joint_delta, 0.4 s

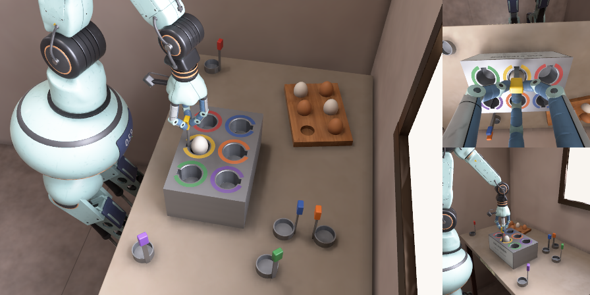R joints 23 -4 135 5 41 -79, 275 -114 212, 2 0 -100, 61 79 1, 11, tips 0 -18 146, 16 10 145, -4 3 145. Torso joints 279. Base. Camera 446 -960 1088, -7 66 -75, 99 10 -1

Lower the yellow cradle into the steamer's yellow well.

R499512507502480499489t500515493i482485488m513495492 B500500500
